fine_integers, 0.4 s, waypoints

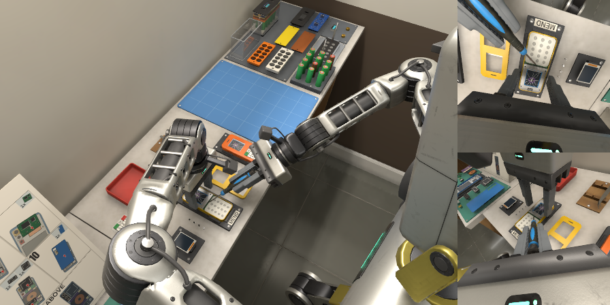R 418 -54 64, 40 74 -54, 88 -48 -1, 16. L 474 14 39, -10 -2 -99, -19 98 0, 56. Base. Camera 160 307 759, 38 -48 -79, -76 -65 3
41788,-5359,6352,-20666,-12136,-11131,1576,47433,1357,3896,2940,-30258,226,5586,0,0,0

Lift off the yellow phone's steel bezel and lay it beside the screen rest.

41982,-5393,6607,-20717,-12129,-11187,0,47437,1356,3840,2937,-30254,226,5586,-6,1,-1
